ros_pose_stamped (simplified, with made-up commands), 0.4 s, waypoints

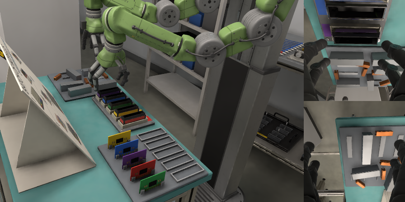R 451 -334 97, 0 0 -100, 0 100 0, 126, tips 18 -74 147, 18 74 147, -18 74 147, -18 -74 147. L 492 -114 67, 0 -24 -97, 100 0 0, 88, tips 18 52 146, 18 -52 146, -18 -52 147, -18 52 146. Base. Camera 890 718 542, -51 -70 -51, -84 54 10
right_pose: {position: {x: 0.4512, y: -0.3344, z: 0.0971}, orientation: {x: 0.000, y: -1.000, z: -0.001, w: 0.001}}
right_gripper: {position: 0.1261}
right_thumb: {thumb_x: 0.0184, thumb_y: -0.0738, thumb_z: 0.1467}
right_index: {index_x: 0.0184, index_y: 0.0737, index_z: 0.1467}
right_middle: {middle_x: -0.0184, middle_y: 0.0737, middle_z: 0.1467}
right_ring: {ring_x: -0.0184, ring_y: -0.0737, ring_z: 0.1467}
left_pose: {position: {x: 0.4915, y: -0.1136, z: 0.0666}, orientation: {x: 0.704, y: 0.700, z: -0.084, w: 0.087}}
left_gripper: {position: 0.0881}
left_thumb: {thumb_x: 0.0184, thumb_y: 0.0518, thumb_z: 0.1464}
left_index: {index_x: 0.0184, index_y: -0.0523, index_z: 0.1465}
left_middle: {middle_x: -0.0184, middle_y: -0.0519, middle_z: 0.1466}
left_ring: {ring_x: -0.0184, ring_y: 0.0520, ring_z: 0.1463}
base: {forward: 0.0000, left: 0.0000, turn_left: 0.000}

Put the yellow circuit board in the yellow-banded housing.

right_pose: {position: {x: 0.4510, y: -0.3342, z: 0.0973}, orientation: {x: 0.000, y: -1.000, z: -0.001, w: 0.001}}
left_pose: {position: {x: 0.5063, y: -0.0696, z: 0.0864}, orientation: {x: 0.612, y: 0.784, z: -0.062, w: 0.078}}
left_gripper: {position: 0.0565}
left_thumb: {thumb_x: 0.0184, thumb_y: 0.0389, thumb_z: 0.1464}
left_index: {index_x: 0.0184, index_y: -0.0317, index_z: 0.1465}
left_middle: {middle_x: -0.0184, middle_y: -0.0318, middle_z: 0.1466}
left_ring: {ring_x: -0.0184, ring_y: 0.0311, ring_z: 0.1463}
base: {forward: -0.0001, left: 0.0001, turn_left: 0.000}
